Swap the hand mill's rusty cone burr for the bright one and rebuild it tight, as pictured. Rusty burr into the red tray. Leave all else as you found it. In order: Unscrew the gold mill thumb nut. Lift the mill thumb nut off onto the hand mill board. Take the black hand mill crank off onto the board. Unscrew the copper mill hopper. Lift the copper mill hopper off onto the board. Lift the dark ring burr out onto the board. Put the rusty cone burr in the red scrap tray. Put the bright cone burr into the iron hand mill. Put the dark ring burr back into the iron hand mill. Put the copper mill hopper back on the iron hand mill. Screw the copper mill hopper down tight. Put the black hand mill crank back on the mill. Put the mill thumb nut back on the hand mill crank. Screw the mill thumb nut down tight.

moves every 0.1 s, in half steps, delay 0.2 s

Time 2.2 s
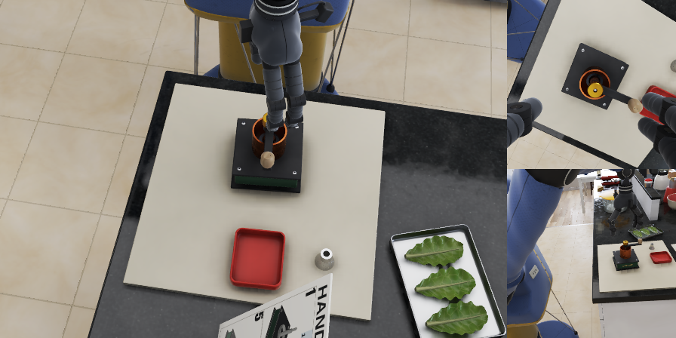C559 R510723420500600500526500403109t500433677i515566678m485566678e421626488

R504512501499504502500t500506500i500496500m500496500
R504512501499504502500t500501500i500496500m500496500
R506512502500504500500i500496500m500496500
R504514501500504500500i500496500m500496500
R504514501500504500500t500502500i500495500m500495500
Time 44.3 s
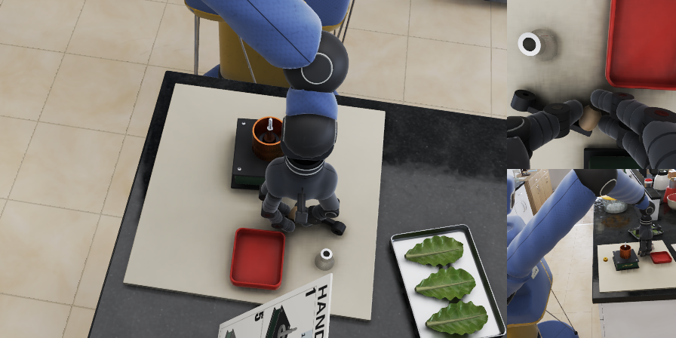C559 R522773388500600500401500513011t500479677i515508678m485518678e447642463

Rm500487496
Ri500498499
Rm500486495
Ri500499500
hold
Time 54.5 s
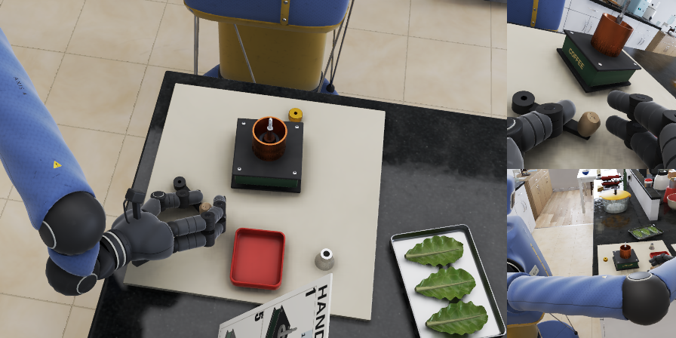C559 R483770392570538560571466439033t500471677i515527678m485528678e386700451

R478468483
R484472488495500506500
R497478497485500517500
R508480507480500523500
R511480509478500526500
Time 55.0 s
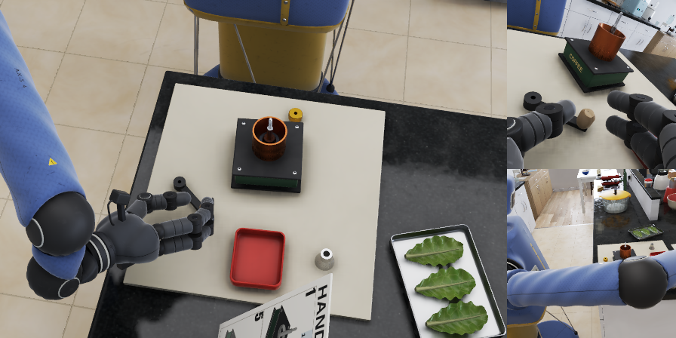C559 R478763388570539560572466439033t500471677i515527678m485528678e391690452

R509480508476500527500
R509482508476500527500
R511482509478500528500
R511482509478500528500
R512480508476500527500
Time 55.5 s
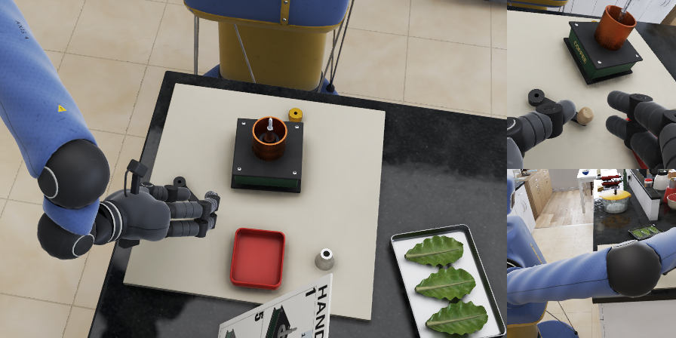C559 R479760389558564549578471445033t500471677i515527678m485528678e391678457

R511482509476498527500
R509484511476498527500
R511482509478500528500
R509482508476500527500
R511482509476500527500
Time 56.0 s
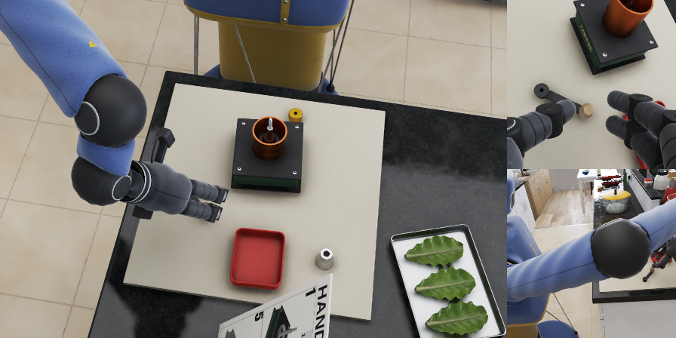C559 R481756390540585534585480451033t500471677i515527678m485528678e393666463

R511482509478500526500
R511482509479500527500e537450519
R511484509478500528500e541450520
R511484509476500527500e541452520
R511486509480500523500e535462515
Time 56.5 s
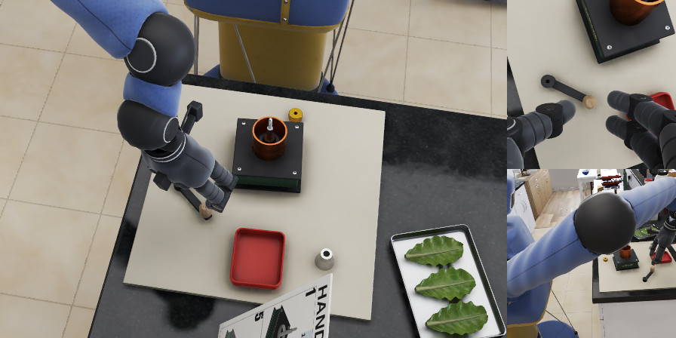C559 R482753392519597515588491453033t500471677i515527678m485528678e400653469

R508488507485500517500e527474508
R505494504491500511500e518488500
hold
R502496501499500502500
hold
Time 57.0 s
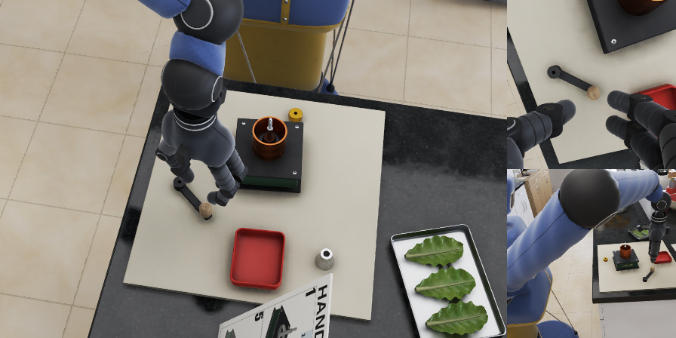C559 R483750393501600500589499454033t500471677i515527678m485528678e407644473

hold
R511478509500510500500t500492500i500509500m500508500
R521456519500524500500t500484500i500517500m500516500e520474517
R542442537500536500500t500480500i500521500m500520500e532456531
R562442557500542500500i500515500e529464525
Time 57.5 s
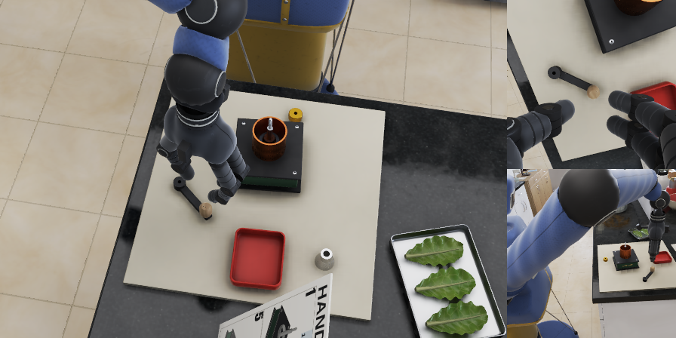C559 R484748393501600500586499449041t500467677i515530678m485531678e408643474

R577452570500544500500e528470519
R581464574500544500500e534466522
R578476572502544501500e531476514
R571484565500544500500e518494497
R554496550501538498500e508508488
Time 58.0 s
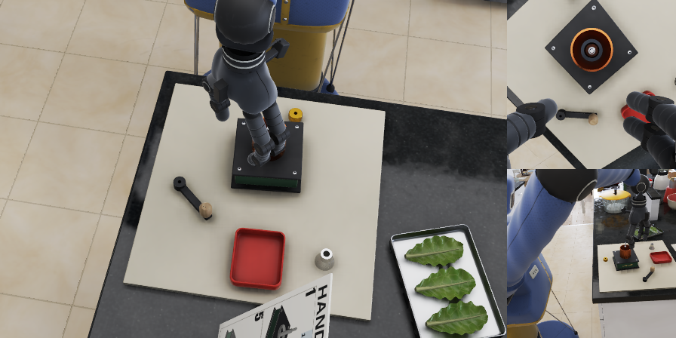C559 R501735409500600499561499421075t500450677i515548678m485548678e416632482

R536502535501530498500
R520504517501516498500
R508500507501506498500
R503498503
hold
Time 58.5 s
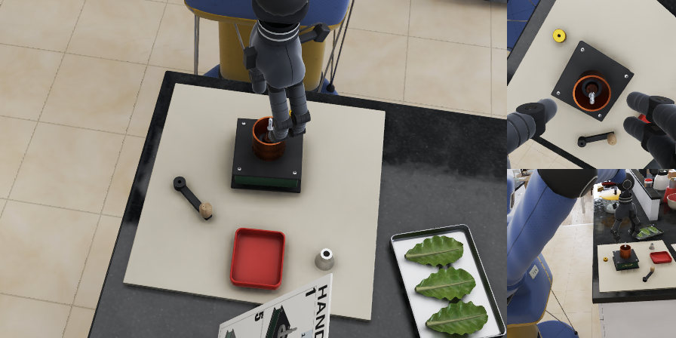C559 R511735419500600499538499407075t500450677i515548678m485548678e419632481

R504502501t500504500i500496500m500496500
R504520501500506500500t500505500i500495500m500495500
R503538500500514500500t500505500i500495500m500495500
R502550501500518500500t500505500i500495500m500495500
R502554501500518500500t500505500i500495500m500495500e491530471
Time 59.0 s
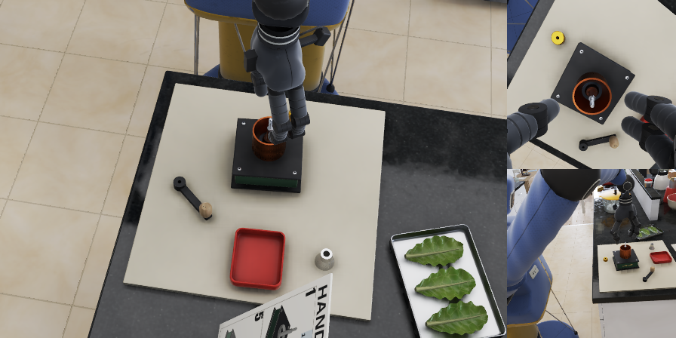C559 R512738419500600500535500406069t500454677i515545678m485545678e419633479

R502550501t500505500i500495500m500495500e496524475
R503544503500504500500t500505500i500495500m500495500e496524478
R503532503t500505500i500495500m500495500
R502522501t500501500i500495500m500495500
Ri500494500m500495500
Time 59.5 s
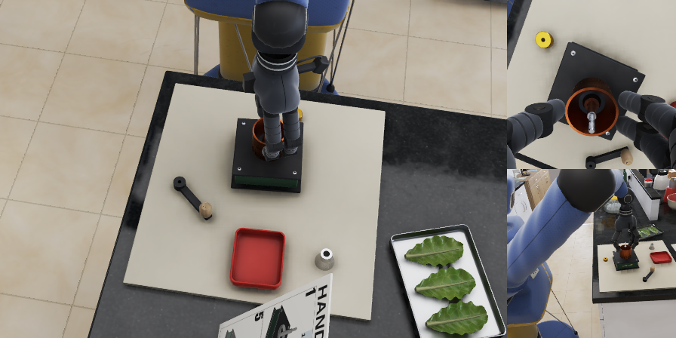C559 R512751419500600500525500403055t500460677i515538678m485538678e417640473

Ri500499500m500495500
R503498503t500508499i500496499m500496499
Rt500515497i500491498m500492498
Rt500521494i500486496m500487496
Rt500519495
R504498501500498500500t500519495i500485497m500486497
R504498501500492500500i500485497m500486497
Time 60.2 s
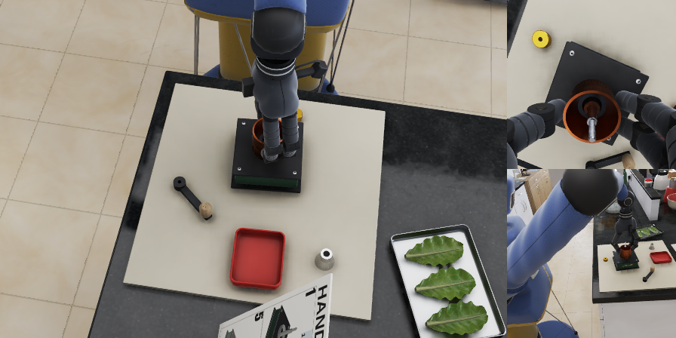C559 R511753419500600500525500403050t500462677i515535678m485535678e416642471

R503498500499482502500
R503498500499466502500
R502498501500448500500e506488508
R502498501500426500500
R503498500500408500500e514478518
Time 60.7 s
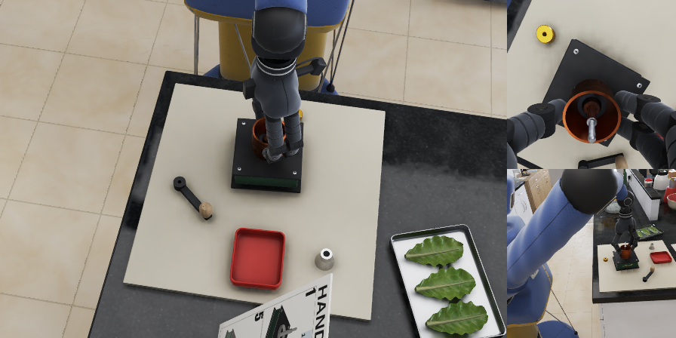C559 R511753419500600500537500407049t500462676i515534678m485534678e417641472

R503498500502400501500
R503498500502400501500e517478517
R503498500500400500500e517476520
R501498498500402500500
R501498498500400500500e520476520
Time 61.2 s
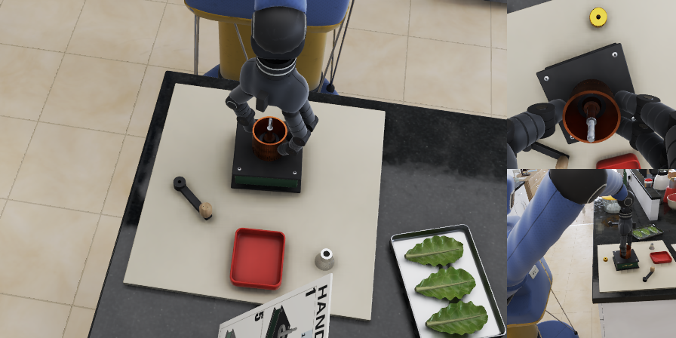C559 R511753419500600500593500462049t500462677i515534678m485534678e420635477

R503498497500398500500
R504498498500396500500e526476522
R504498498500396500500
R504498498500396500500e528474522
R504498498500396500500
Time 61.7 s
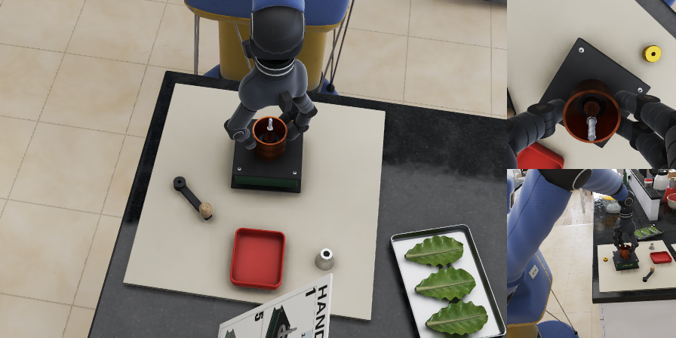C559 R511753419500600500586499551049t500462676i515534678m485534678e425628483

R506498500500396500500e530476524
R506498500500396500500
R506498500500396500500e531478525
R506498500500396500500
R507498501500396500500e534478525
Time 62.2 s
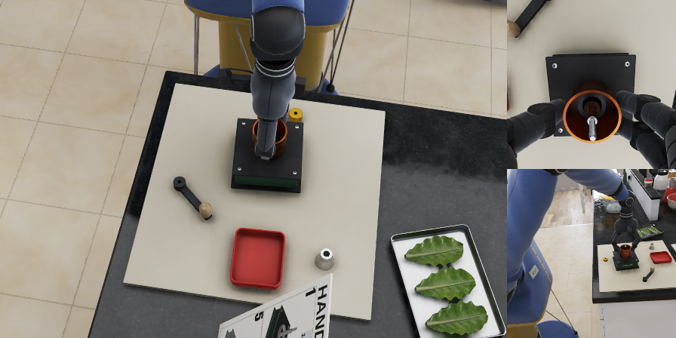C559 R511753418500600501507499600049t500463676i515534678m485534678e433621490

R507498501498396499500
R506498502498396499500e534480525
R506498502500396500500
R506498502500396500500e540482524
R503498503500396500500
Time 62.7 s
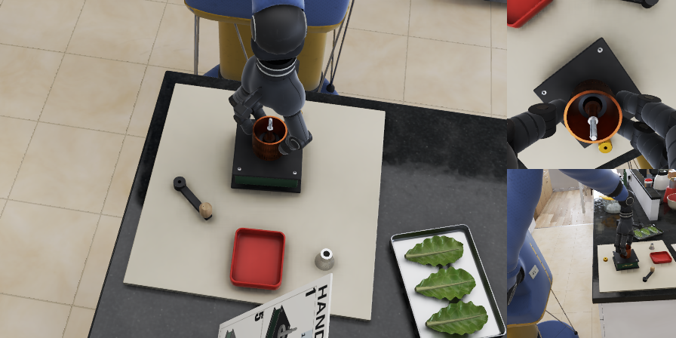C559 R512753418500600500423500563049t500463676i515535678m485535678e442615497

R503498503500396500500
R503498503501396498500e538486523
R503496503501396498500
R503498503500398500500
R502498501500396500500e542490521
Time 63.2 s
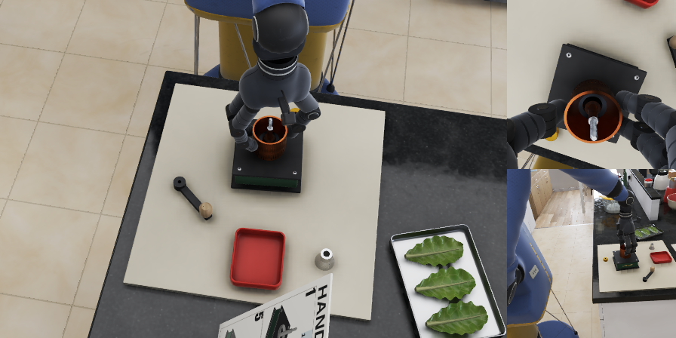C559 R512753419500600500404500473049t500463676i515535678m485535678e453611504

R502496501500398500500
R502496501500428500500
R502498501500468500500
hold
hold
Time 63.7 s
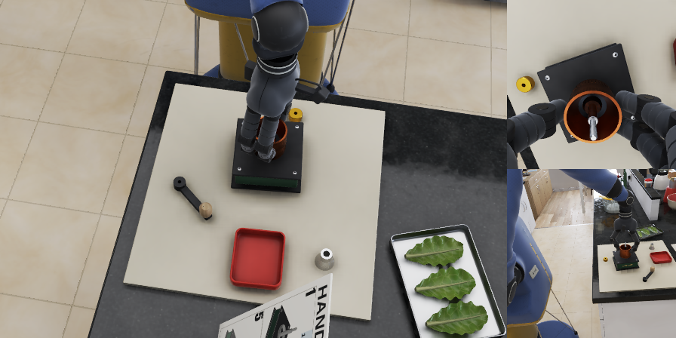C559 R512753419500600500458500409049t500463676i515535678m485535678e463608511

R503498500500502500500t500516496i500486496m500487497
R503498500500508500500t500507499i500494499m500494499e476506482
R503498500500534500500t500499500i500501500m500501500e437518460
R503498500500562500500t500498500i500502500m500502500e401532437
R504500501500584500500t500498500i500503500m500503500e377552416
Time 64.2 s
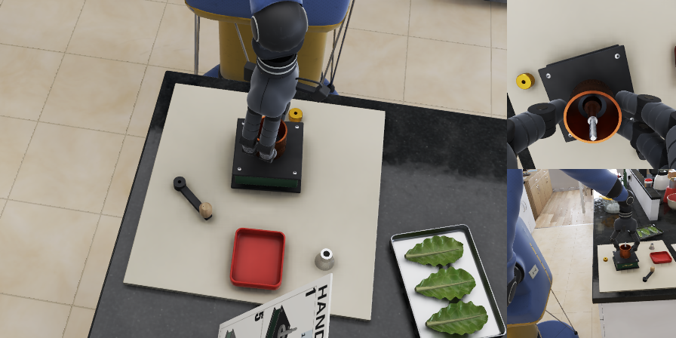C559 R512753419500600500457500410050t500462677i515535678m485535678e462608510

R504498501500594500500t500497500i500504500m500504500e382562410
R502498501500598500500t500495500i500506500m500506500
R503498503499600502500t500496500
R506498505500602503500m500503500
R506498502500600503500
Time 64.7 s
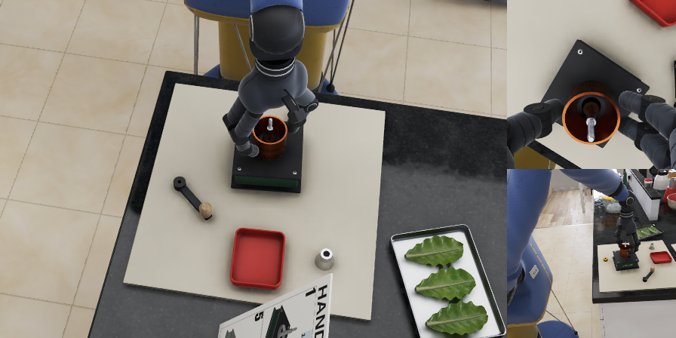C559 R511753418501600500405501467061t500457677i515541678m485541678e435619492

R501498498500600500500
R500498500500600500500
R502498501499600502500e480526474
R502500501499600502500
R504498501499600502500e481526476
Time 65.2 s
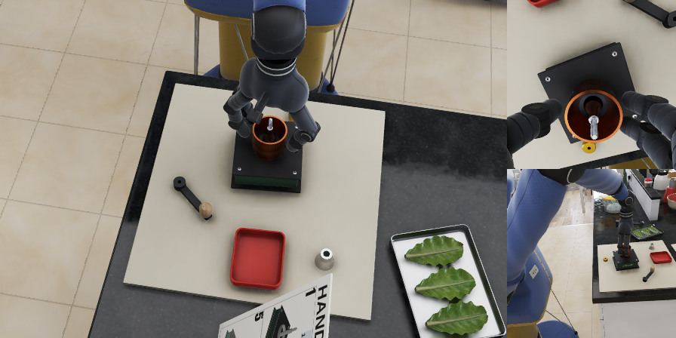C559 R512753418501600500417500556064t500456677i515543678m485543678e427626484

R502498501500600500500
R502498501500600500500e481526476
R502500501500600500500
R502498501499600502500
R502498501499598502500e486526477
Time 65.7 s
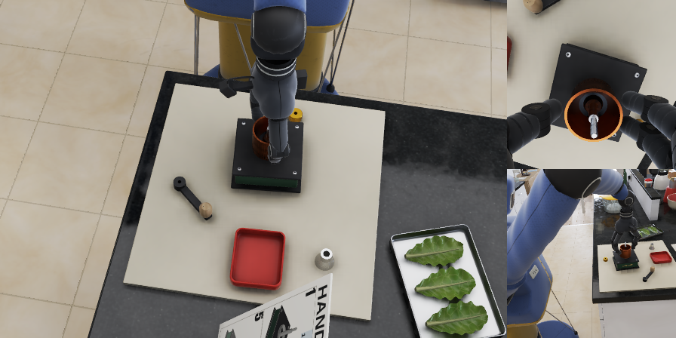C559 R512753418501600500495500600064t500456677i515543678m485543678e422633478

R502498504500596500500e489520482
R502498504500590500500e495510490
R503500503500590500500
R503498503500594500500e492520485
R502498501500574500500
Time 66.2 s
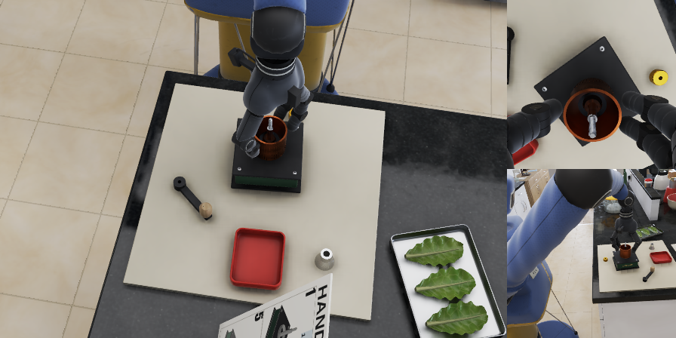C559 R511753418500600500574500568064t500456677i515543678m485543678e418638474

R502498501500536500500
hold
hold
Rt500501500i500499500m500499500
Rt500505500i500495500m500495500
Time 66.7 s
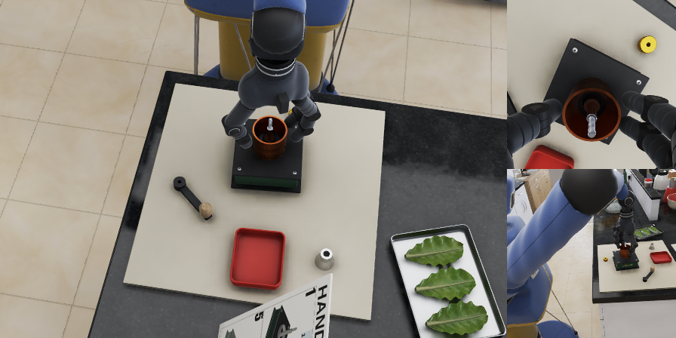C559 R511753418501600500595499531064t500456677i515543678m485543678e416641472

R502498501499498502500
Rt500505500i500494500m500495500
R503496503500492500500t500505500i500494500m500494500
R503496503502470501500t500501500i500494500m500494500
R503498503502446501500i500499500m500494500
R503498503500422500500t500503499i500497499m500498499e511482515
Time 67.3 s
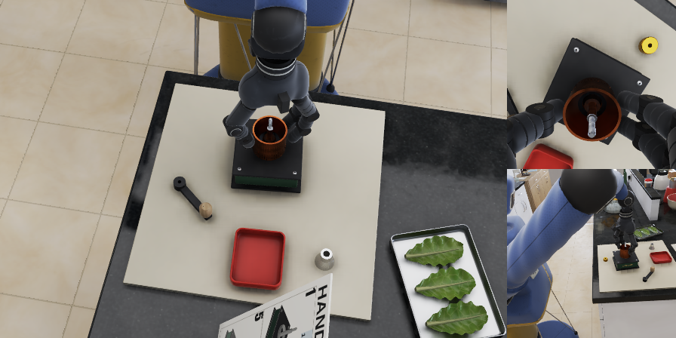C559 R511753418500600500594500534053t500461677i515537679m485537678e417641472

R502498501500406500500t500508498i500494498m500496498
R502496501500400500500t500513497i500491498m500493498e515474519
R502498501500398500500t500514497i500489497m500491498
R503496503500398500500t500512497e518476522
R503496503502398501500
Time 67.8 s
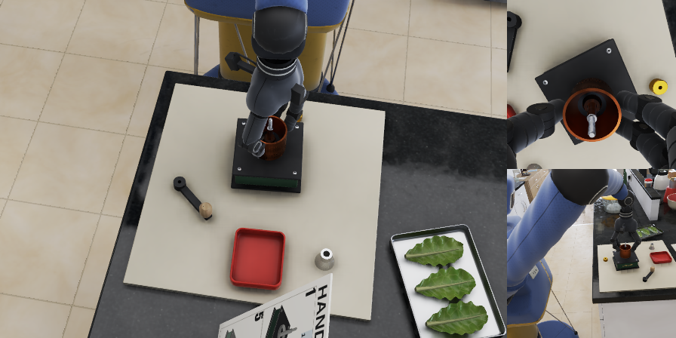C559 R511753418500600500549500587050t500462676i515536678m485534678e420636476

R502496501500398500500e520476523
R502496501500400500500
R502496501500398500500e523476523
R502496501502398501500
R502496501500398500500e524476524
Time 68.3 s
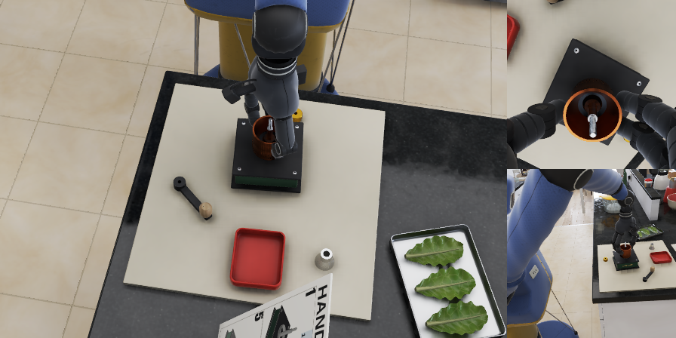C559 R512753419500600500459500591049t500463676i515536678m485534678e425629482

R503496500501398498500
R503496500500400500500e527476524
R503496500500400500500
R503496500500398500500
R503496500500398500500e533478526
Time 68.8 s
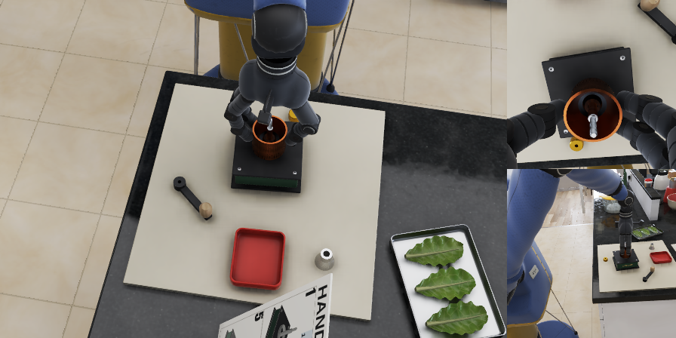C559 R512753419500600500402500521049t500463676i515536678m485534678e432622489

R504496501500398500500
R504496501500398500500
R503496500500398500500e534480525
R504496501500406500500
R504496501500440500500
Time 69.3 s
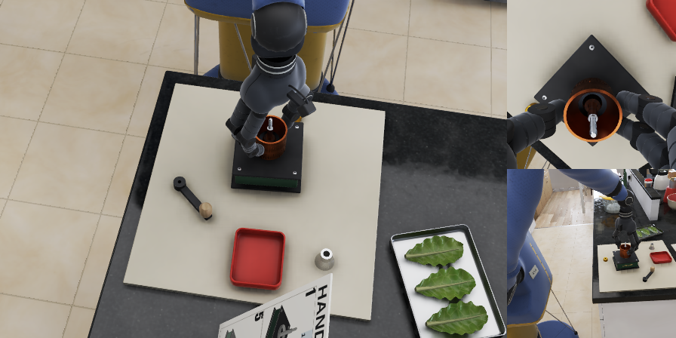C559 R511753419500600500425500434049t500463676i515536678m485534678e440616496

R504496501500476500500
hold
hold
R506496502500504500500t500508499i500492499m500493499
R506496502500510500500t500503500i500497500m500498500e479514481
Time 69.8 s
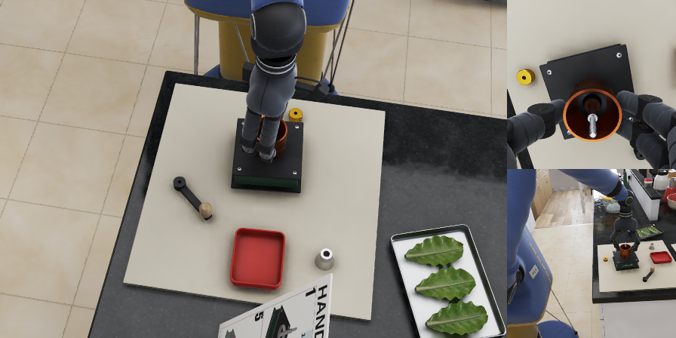C559 R511753419500600500463500407049t500463676i515536678m485534678e445613500

R507496501500534500500t500499500i500501500m500501500e445534454
R506498500498562499500t500498500i500502500m500502500e433544443
R506498500498588499500t500496500i500503500m500502500
R504498501499602502500t500496500i500504500m500503500
R506498502499604502500t500495500i500504500m500506500
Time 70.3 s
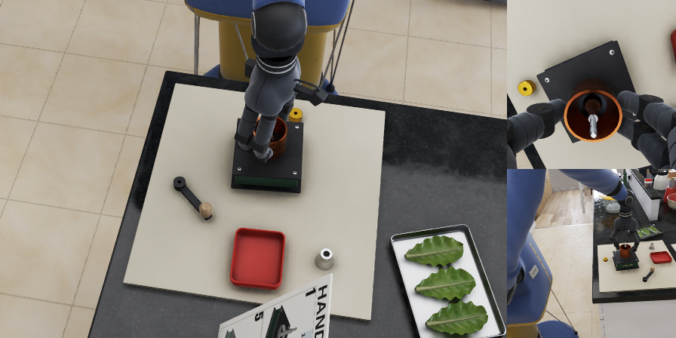C559 R511752419500600500442500418053t500461676i515537678m485537678e436618493

R504498501500602500500t500497500
R502498501500602500500
R502498501499602502500m500501500e481526473
R503498500499600502500i500501500
R504498501500600500500e483526474
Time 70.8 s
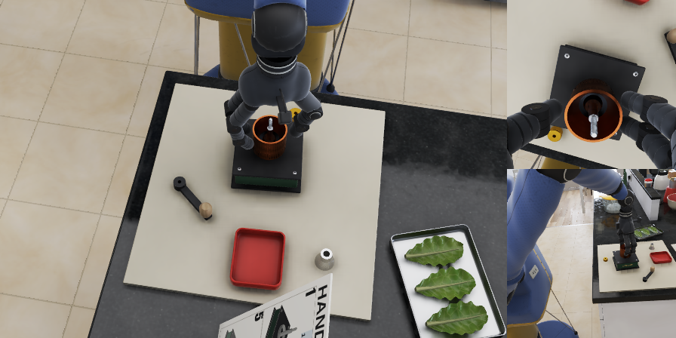C559 R512752419500600500400500498063t500456676i515542678m485542678e427626485

R502500501500602500500
R502498501499602502500
R502498501499600502500e483528474
R502498501500600500500
R502498501500600500500e486526477
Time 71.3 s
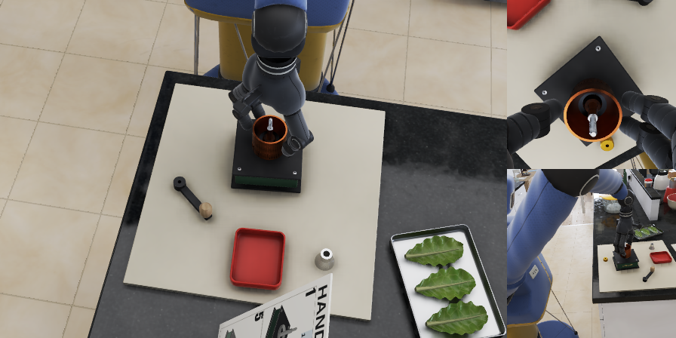C559 R512752419500600500439500579063t500456676i515542678m485543678e422633479

R502500501499596502500e492516485
R503498503499592502500e498510490
R503498503500592500500
R502498501500596500500e489522482
R500498503499598502500
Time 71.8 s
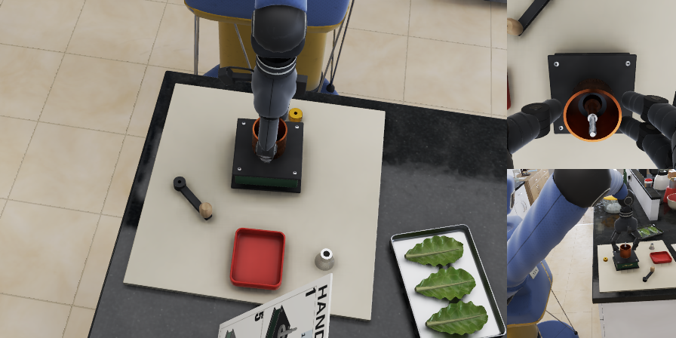C559 R511752418500600500523500597063t500456676i515542678m485543678e419638474

R503498503499600502500
R503498503500594500500e487526481
R502498501500560500500
R503498503500522500500
R503498503
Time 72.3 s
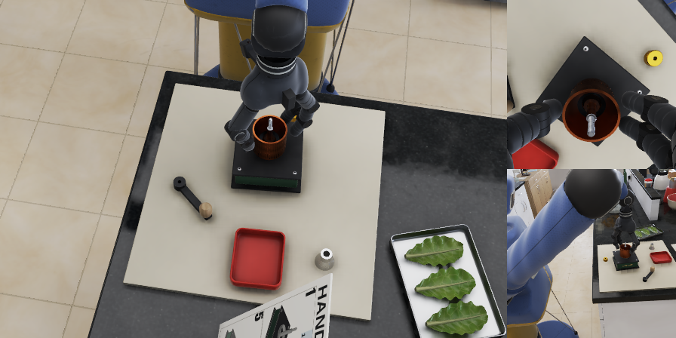C559 R511752418500600500590500543063t500456676i515542678m485543678e415644470

hold
Rt500504500i500496500m500495500
Rt500505500i500495500
Ri500495500m500495500
R502498501500498500500t500505500i500495500m500494500
